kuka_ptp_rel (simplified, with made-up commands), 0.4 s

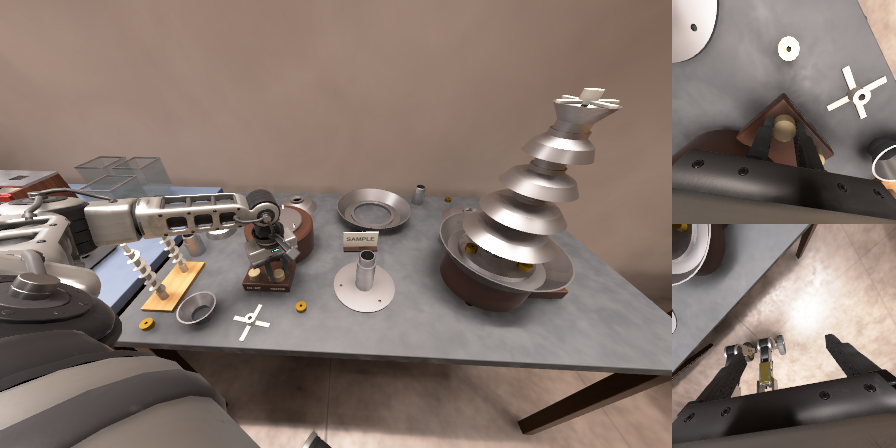R joints 128 66 -111 109 -71 98 -138, 387 -309 307, 0 0 -100, 0 -100 0, 110. L joints 37 76 -54 110 -107 79 -83, 363 375 55, 1 1 -100, -90 43 0, 28. Torso joints 353. Base. Head 31 38. Camera 113 45 519, 67 41 -61, 52 -85 0

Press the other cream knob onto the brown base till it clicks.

R: PTP_REL {A1 -0.03, A2 0.25, A3 -0.05, A4 0.24, A5 -0.13, A6 -0.10, A7 0.00}
L: PTP_REL {A1 0.17, A2 0.30, A3 0.27, A4 0.38, A5 0.42, A6 0.34, A7 0.06}
L: GRIP(0.0)
SET_torso({t1 1.2})
